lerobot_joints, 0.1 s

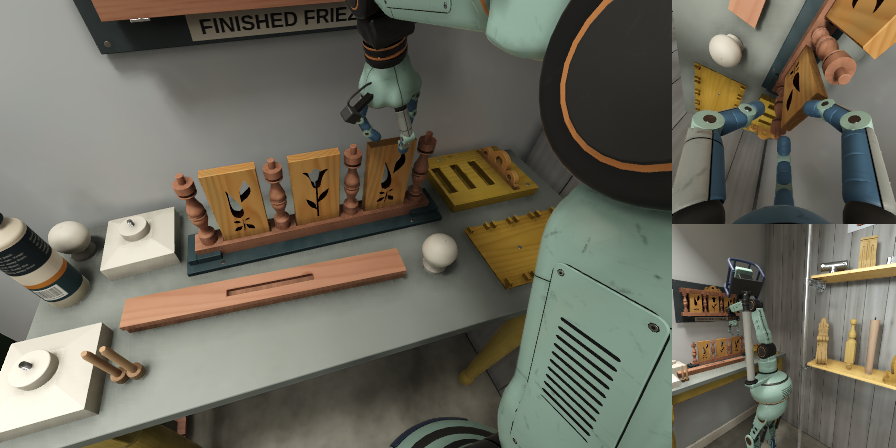R joints -2 10 87 -17 74 6, 490 -56 235, 9 -27 -96, 100 1 9, 51, tips 0 -33 147, 29 17 147, -29 17 147. Torso joints 312. Base. Head -17 49. Camera 44 188 560, 63 -19 -75, -29 -96 0
{"j1.pos": -1.6, "j2.pos": 9.8, "j3.pos": 87.2, "j4.pos": -16.9, "j5.pos": 73.5, "j6.pos": 5.7, "grip.pos": 36, "thumb_x.pos": 0.0, "thumb_y.pos": -33.4, "thumb_z.pos": 146.6, "index_x.pos": 28.8, "index_y.pos": 16.8, "index_z.pos": 146.8, "middle_x.pos": -29.2, "middle_y.pos": 16.8, "middle_z.pos": 146.5, "t1.pos": 312.0, "forward.pos": 0.0, "left.pos": 0.0, "turn_left.pos": 0.0, "pan.pos": -16.6, "tilt.pos": 48.9}

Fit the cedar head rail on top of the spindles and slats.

{"j1.pos": -4.5, "j2.pos": 5.3, "j3.pos": 94.4, "j4.pos": -14.3, "j5.pos": 72.7, "j6.pos": 8.8, "grip.pos": 36, "thumb_x.pos": 0.0, "thumb_y.pos": -34.1, "thumb_z.pos": 146.7, "index_x.pos": 28.3, "index_y.pos": 16.6, "index_z.pos": 146.8, "middle_x.pos": -29.0, "middle_y.pos": 16.5, "middle_z.pos": 146.4, "t1.pos": 311.9, "forward.pos": 0.1, "left.pos": 0.0, "turn_left.pos": 0.0, "pan.pos": -16.6, "tilt.pos": 48.9}
